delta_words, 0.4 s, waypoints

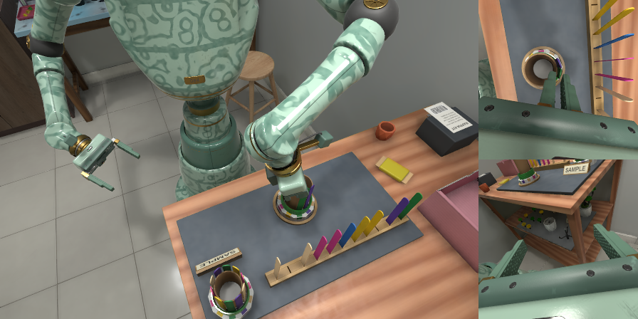R -365 648 439, 85 33 -41, -45 6 -89, 110. L 122 545 307, 38 92 2, 8 -1 -100, 10. Base. Camera 1495, -3 81 59, 100 4 0

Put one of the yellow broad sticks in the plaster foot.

R near 1 L up 4 tipaway 0 open 13 B500500500
